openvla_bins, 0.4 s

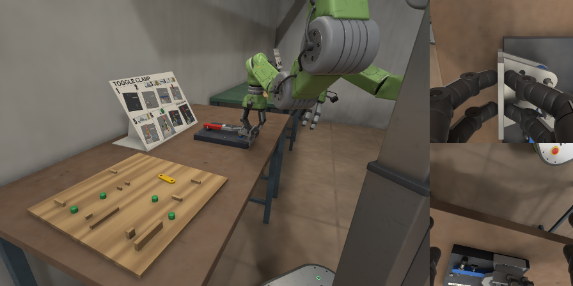R 367 -99 967, -36 86 37, -2 39 -92, 126, tips 18 -74 147, 18 74 147, -18 74 147, -18 -74 147. L 157 -58 961, -2 92 40, -90 -19 39, 3, tips 19 8 147, 18 -11 147, -18 -10 147, -18 10 146. Base. Camera 391, 1 -92 -39

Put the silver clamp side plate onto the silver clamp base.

128 128 128 128 128 128 255 128 128 128 128 128 128 128 128 128 128 128 128 128 128 128 128 128 128 30 128 134 128 128 124 128 128 123 128 128 134 129 128 128 128
